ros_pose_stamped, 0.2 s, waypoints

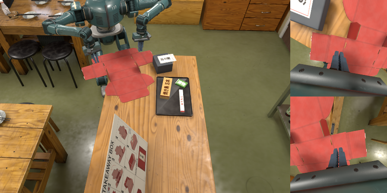R 528 -159 955, 12 13 -98, 8 -99 -12, 4. L 500 152 956, 14 -12 -98, 8 -99 13, 3. Base. Camera 1709 -183 1940, -61 19 -77, 30 96 0
right_pose: {position: {x: 0.5279, y: -0.1595, z: 0.9546}, orientation: {x: -0.995, y: -0.036, z: -0.060, w: 0.064}}
right_gripper: {position: 0.0043}
left_pose: {position: {x: 0.5002, y: 0.1524, z: 0.9560}, orientation: {x: 0.995, y: 0.043, z: 0.065, w: 0.063}}
left_gripper: {position: 0.0033}
base: {forward: 0.0000, left: 0.0000, turn_left: 0.000}

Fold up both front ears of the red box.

right_pose: {position: {x: 0.4817, y: -0.1903, z: 0.9397}, orientation: {x: -0.996, y: -0.035, z: -0.051, w: 0.057}}
right_gripper: {position: 0.0071}
left_pose: {position: {x: 0.4494, y: 0.1755, z: 0.9402}, orientation: {x: 0.996, y: 0.044, z: 0.058, w: 0.055}}
left_gripper: {position: 0.0066}
base: {forward: 0.0001, left: -0.0002, turn_left: 0.000}
